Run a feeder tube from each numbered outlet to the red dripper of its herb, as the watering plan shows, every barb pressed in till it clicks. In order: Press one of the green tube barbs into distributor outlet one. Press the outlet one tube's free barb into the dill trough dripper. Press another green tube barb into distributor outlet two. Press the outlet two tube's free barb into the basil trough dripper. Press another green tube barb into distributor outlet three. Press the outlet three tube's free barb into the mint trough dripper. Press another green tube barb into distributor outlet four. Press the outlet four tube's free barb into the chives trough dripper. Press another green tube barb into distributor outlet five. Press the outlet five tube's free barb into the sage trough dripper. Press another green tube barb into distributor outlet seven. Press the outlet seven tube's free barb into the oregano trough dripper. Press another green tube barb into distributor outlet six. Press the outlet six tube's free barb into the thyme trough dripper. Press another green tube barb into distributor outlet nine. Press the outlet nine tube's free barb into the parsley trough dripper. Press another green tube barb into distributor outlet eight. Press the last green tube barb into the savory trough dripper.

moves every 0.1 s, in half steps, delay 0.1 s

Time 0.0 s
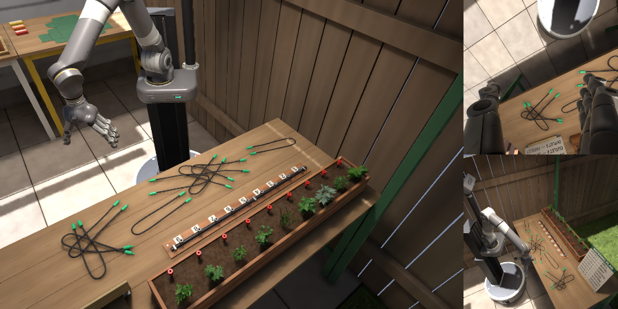C545 R369700468500600500599500510152t500408676i530590678m500590678r470590678e405581546

hold
Ri500503499r500503499
Ri500513494r500513494
Ri500520490r500520490
Ri500528482r500528482
Ri500522485r500522485
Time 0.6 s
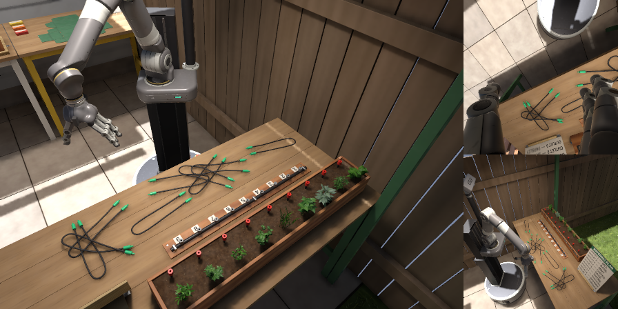C545 R369700468500600500599500510152t500408676i530609669m500590678r470609669e405581546

Ri500515489r500515489
Ri500507494r500507494
hold
Ri500501499r500501499
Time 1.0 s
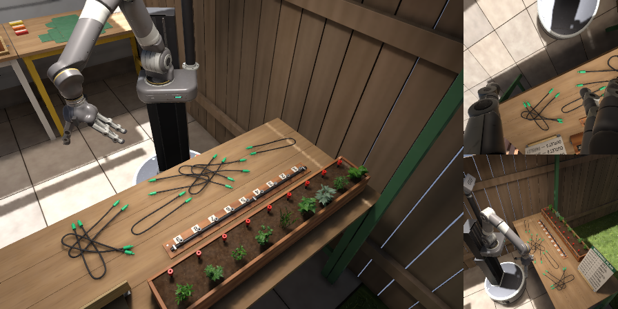C545 R369700468500600500599500510152t500407676i530622660m500590678r470622660e405581546

B502500505
Ri500503497r500503497 B507500516
Ri500504496r500504496 B513500532
R503500497 B518501546
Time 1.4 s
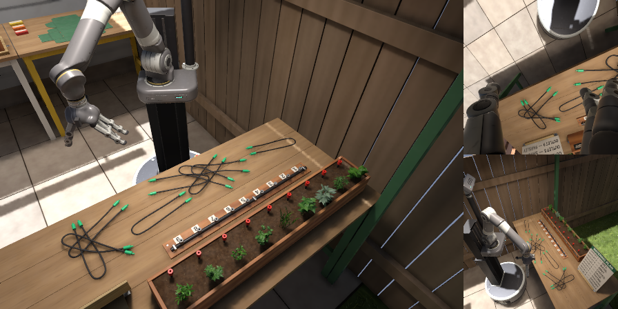C545 R376700463500600500599500515152t500407676i530621660m500590678r470621660e407581542

R505500497 B523501558
B526502564
B527502568
B527502566
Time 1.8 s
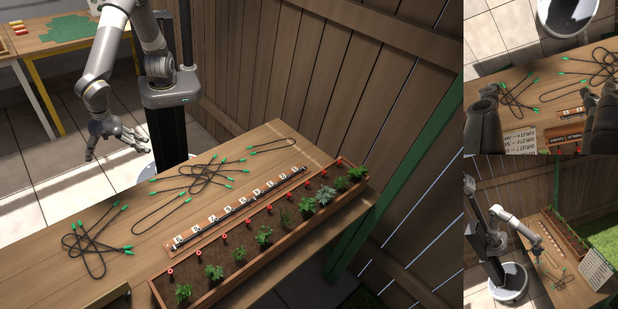C545 R406700446500600500594500534152t500407676i530621660m500590678r470621660e420581531

B526501562
B522501554
B518501544
B512501529
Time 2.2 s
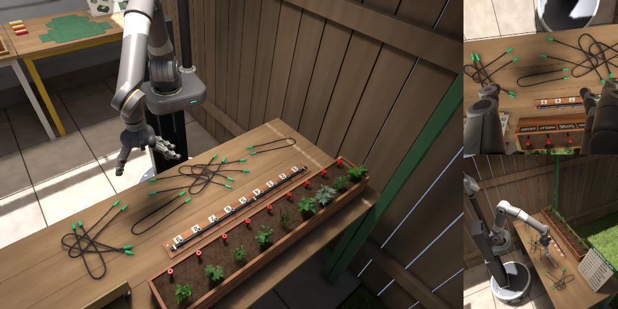C545 R433700437500600500587500549152t500407676i530621660m500590678r470621660e433581522

R498500501 B505500513
R494500501
hold
hold
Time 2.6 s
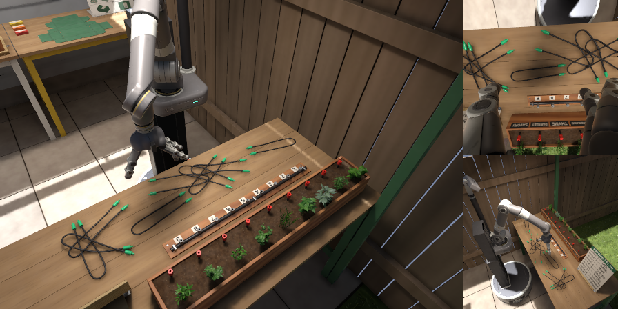C545 R436700436500600500586500551152t500407676i530621660m500590678r470621660e435581521

R502500500
hold
hold
hold
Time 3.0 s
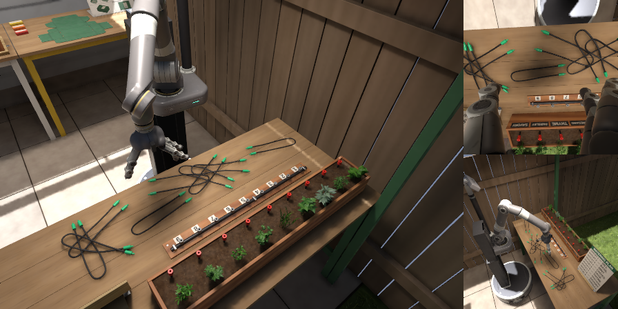C545 R436700436500600500586500551152t500407676i530621660m500590678r470621660e435581522

R503498503500502500500t500502500i500503497m500498500r500503497
R512500509500506500500t500511500m500489500
R536514529502518500500t500512500m500488500
R561530547502532500500t500511499i500504496m500489499r500504496
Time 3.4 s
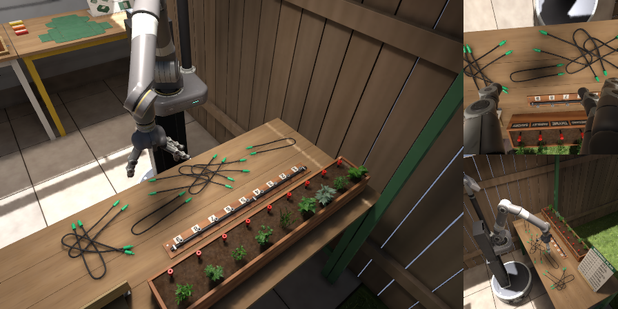C545 R440701439500600501589500545141t500416677i530620661m500581679r470620661e436581523

R573540558502540500500t500509499m500490499
R576544563502542500500t500507500m500489500
R579546566502542500500t500506500m500488500
R583546569502542499500t500506500m500488500
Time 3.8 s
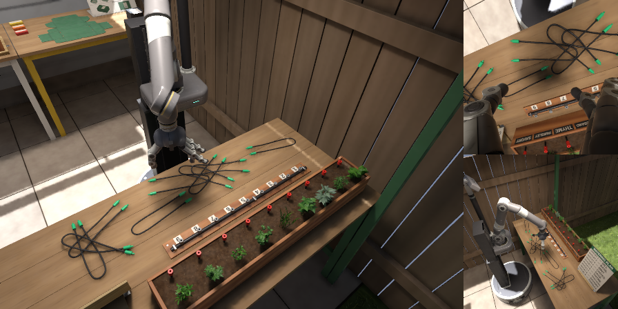C545 R457711453500600502599500514120t500425676i530620661m500568678r470620661e441580527

R584546571503540497500t500507500m500488500
R584546573501538496500t500508500m500488500
R583544575500538498500t500508499m500488500
R583542575500538498500t500509500m500488498
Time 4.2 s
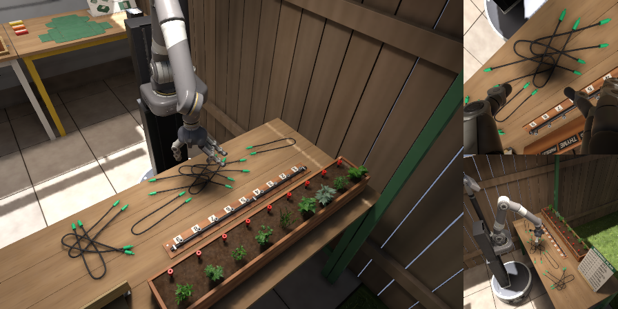C545 R476721469501600502599499484097t500433676i530620661m500553678r470620661e447580529

R581542574499536498500t500509499m500488492
R578540572499534498500t500510500m500488487
R576536571499532498500t500510500m500488485
R574534571497532497500t500510500m500489489
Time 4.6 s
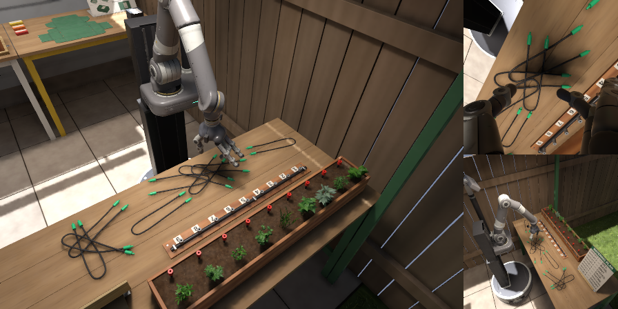C545 R493730485502600501591498458071t500443676i530620661m500537666r470620661e456581530

R572532568497532497500t500510498m500489494
R570532568497532497500t500512491m500490498
R568530567497532497500t500512487m500495500
R567528567496534499500t500512484m500495500
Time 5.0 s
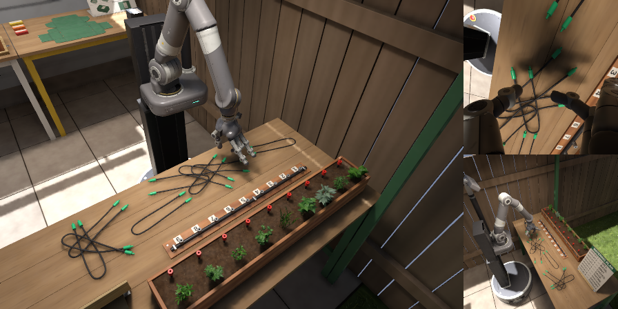C545 R510738500503600497577496436045t500457669i530620661m500525660r470620661e468584535

R567526565496536499500t500511489
R567528567496536499500t500509494m500497500
R564528568496538501500t500507498
R566530569493540503500t500505500
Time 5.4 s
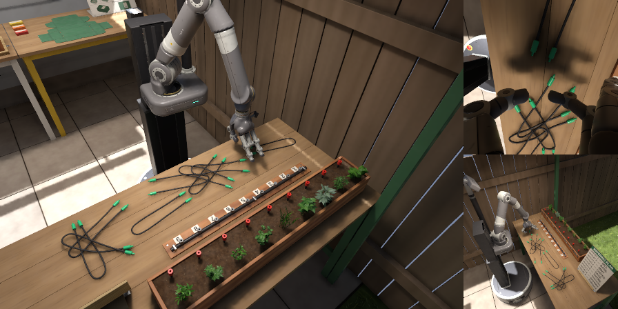C545 R524744515501600493555494417030t500469657i530620661m500523660r470620661e482589545

R561532564493536503500t500505501
R551532553496530501500t500503500m500498499
R532526532498518500500t500501500m500499500
R513518513498508500500t500501499m500498499
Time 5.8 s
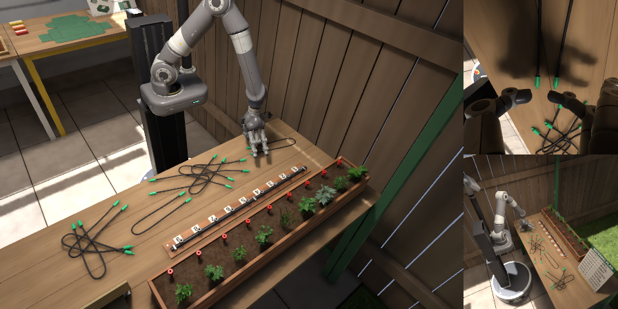C545 R535751527497599490535492407025t500473658i530620661m500521660r470620661e494596557

R503508503t500504499i500502498m500494498r500502498
Rt500501500i500505496m500501500r500505496
Rt500502501
Ri500505496r500505496
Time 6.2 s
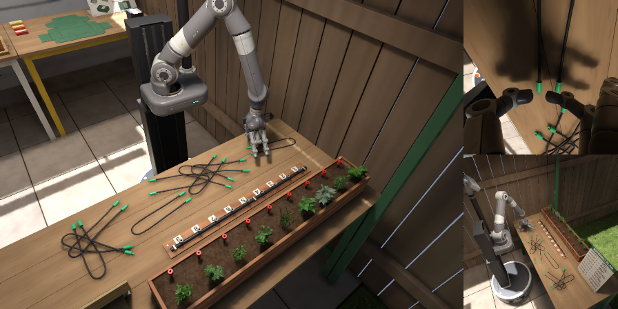C545 R536752527497599489534491406022t500475657i530621660m500520659r470621660e495597558

R498502500t500502500i500504496m500499501r500504496
R498516500502498499500t500502499i500502498m500497499r500502498
R499534498502496499500t500502500m500499501
R499536498t500503499i500499500m500497499r500499500
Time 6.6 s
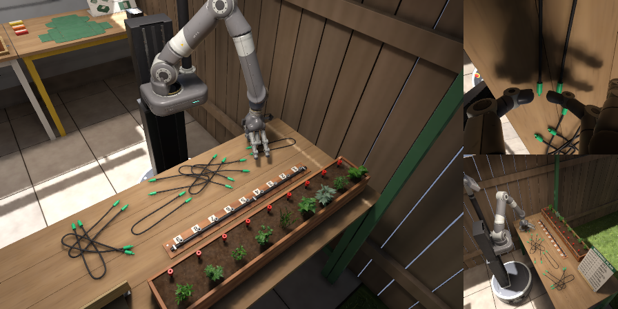C545 R536756527497599490535492407020t500476658i530624657m500519659r470624657e498599556

R500528500t500501501i500501499m500499501r500501499
R498518500t500504500i500501499m500495500r500501499
R498512500t500504500
Rt500505500m500495500
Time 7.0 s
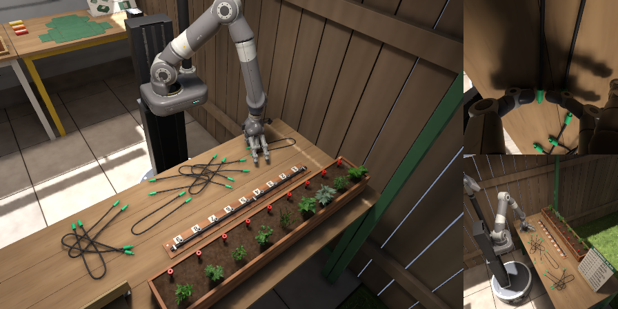C545 R535761527497599490536492407013t500479658i530625657m500516660r470625657e501602555

Rt500504500m500495500
Rt500504500m500495500
Rt500504500m500495500
Rt500501499i500499501m500496498r500499501
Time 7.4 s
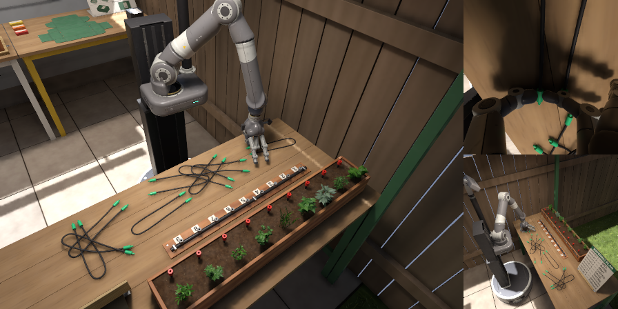C545 R536761527498599490536492407006t500483658i530625657m500512661r470625657e501602555

Rt500502498i500496503m500495497r500496503
R500496500t500503498i500495505m500494497r500495505
R500486500t500504498i500495505r500495505
R500474500i500495504m500494497r500495504
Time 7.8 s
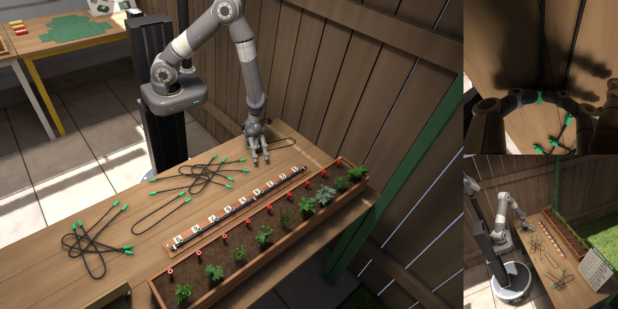C545 R536759527498599490536492407005t500483658i530621660m500511660r470621660e500601555

R500468500t500505498i500498501m500493497r500498501
R500476498t500505497m500492496
Rt500506497i500497502m500491495r500497502
R500500500i500495504m500490495r500495504
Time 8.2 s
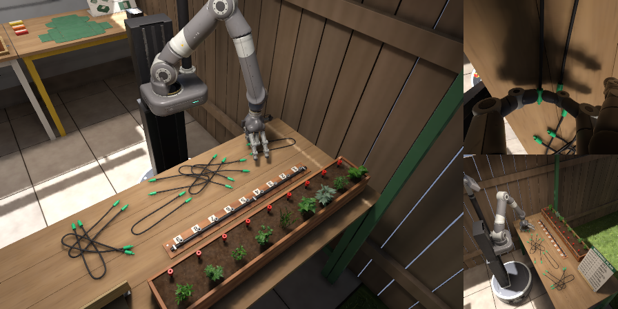C545 R536754527498599490536492407005t500483658i530618662m500511661r470618662e497598556

hold
R500498500t500507496i500496503m500489494r500496503
R508474502500502500500t500508496i500497502m500488493r500497502
R521446505500506500500
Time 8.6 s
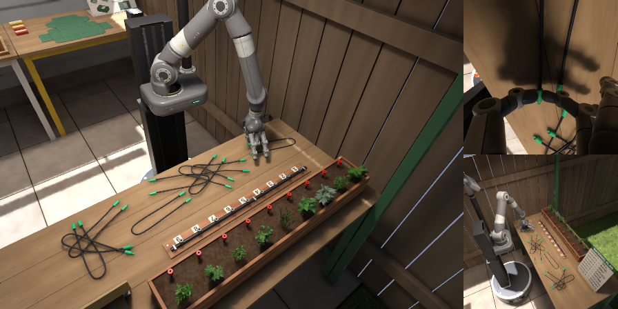C545 R536752527497599490535492407005t500483658i530613666m500511661r470613666e495597557

R533416508500512500500t500509495i500497502m500486492r500497502
R543394510500516500500
R547380511500520500500t500510495i500497502m500485491r500497502
R545376510500522502500
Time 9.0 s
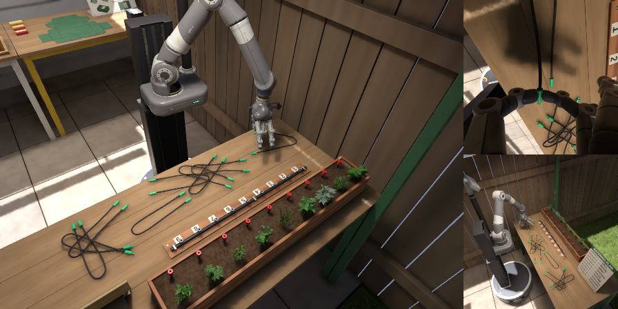C545 R545730529497600491524492403005t500483658i530610668m500511661r470610668e484589561

R541374510500526502500t500510494i500497502m500483490r500497502
R535374508500530502500
R525372508500534500500t500511493i500497502m500482488r500497502
R515370508500538498500
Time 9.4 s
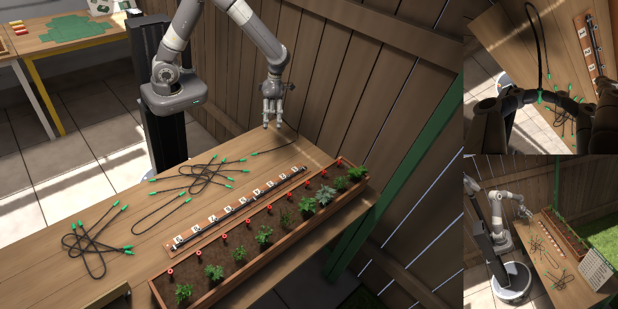C545 R553702531496600491501491400005t500484659i530607670m500511661r470607670e474583563

R509368506501542494500t500512492i500497501m500480487r500497501
R504368507501546488500
R500370508500548484500t500513492i500497501m500479486r500497501
R500374508500552482500
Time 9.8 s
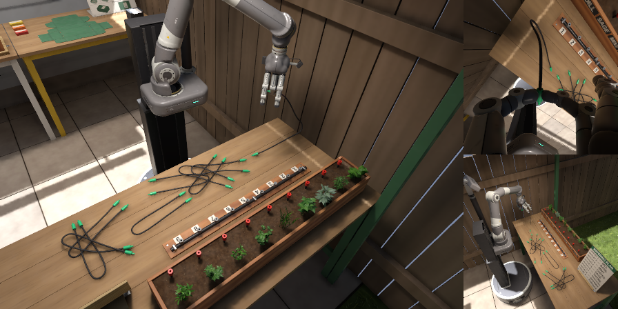C545 R554672533502600492466494406005t500484659i530604671m500511661r470604671e460578562

R500384508499556479500t500514491i500498502m500478485r500498502
R500398508497556479500
R498418508496556483500t500515491i500497502m500476484r500497502
R499438506497558485500
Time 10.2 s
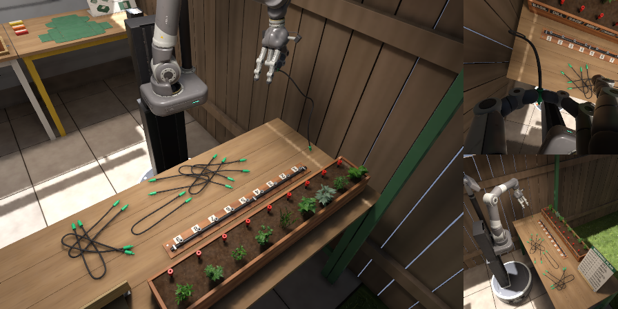C545 R554649534514598487429501429005t500484659i530602673m500511661r470602673e447575559

R501464504501558488500t500516490i500497501m500475483r500497501
R500486500504556491500
R500514498512554493500t500517489i500497501m500474481r500497501
R501538496520554492500
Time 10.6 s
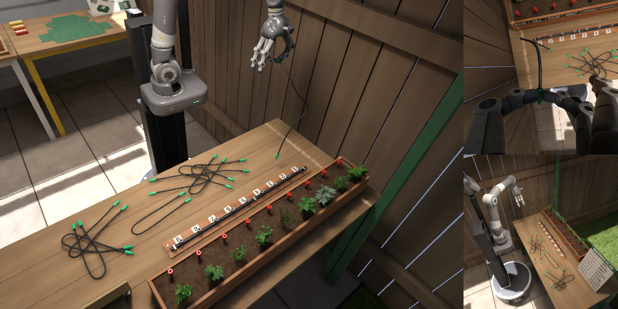C545 R554646535515598485406510467004t500484659i530598674m500511661r470599674e446575559

R501556494527552492500t500517488i500497501m500473480r500497501
R500566492531550489500
R498578491533548483500
R498590491532544477500
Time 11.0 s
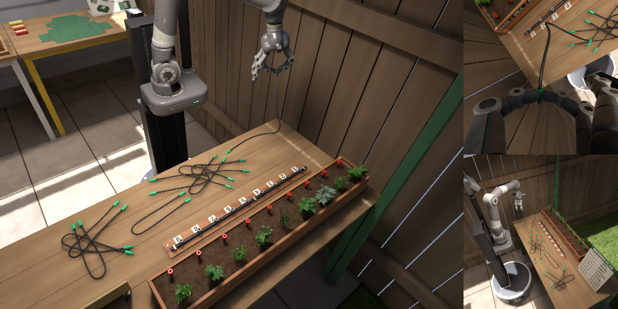C545 R554661534521598501403520510004t500484659i530596675m500511661r470596675e446575558

R498600491529540474500
R500606492525534471500i500499501r500499501
R502602492515524473500
R500594490503512478500
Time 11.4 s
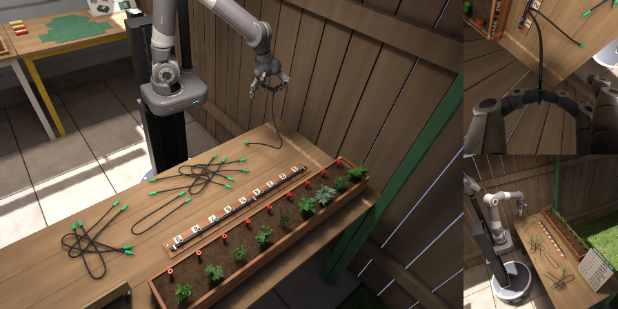C545 R555684532540591510414534539004t500484659i530595676m500511661r470595676e445575556

R502588492495504485500e535506510
R504582493493502488500e546508513
R506572493492500490500e547510509
R504564491492500490500
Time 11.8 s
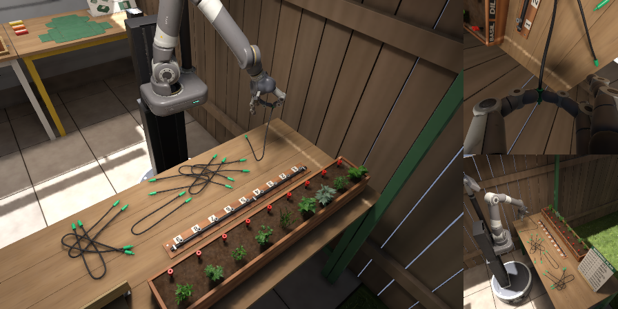C545 R557702530549587506419543540004t500484659i530595676m500511661r470595676e455577558

R504558491492500492500
R504554491491502494500
R506550493493502494500
R506546491493500494500
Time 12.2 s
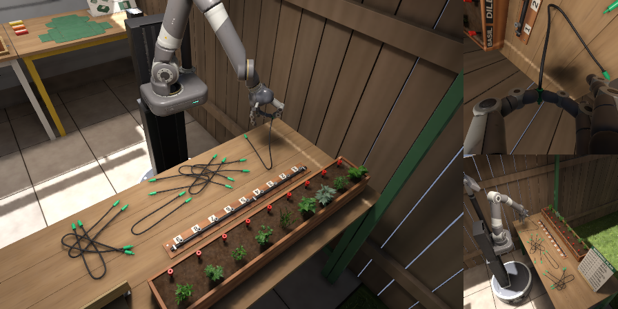C545 R558714528553585501422549539004t500484659i530595676m500511661r470595676e465580557

R506542491493500496500e538514486
R506542491493502496500e540516495
R509542488492502498500
R512542484490504498500
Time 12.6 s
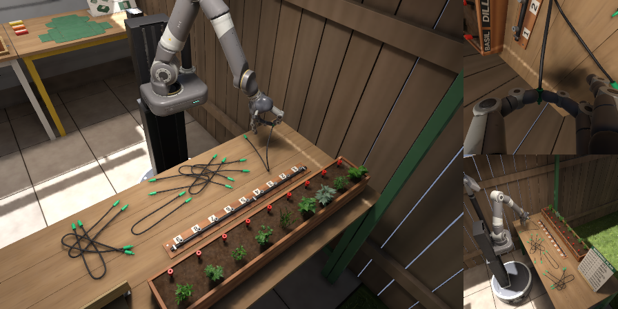C545 R560724526555583496424553537004t500484659i530595676m500511661r470595676e475584556

R522538476487504501500
R531530464481502510500
R532520458480500516500
R527510465482498516500
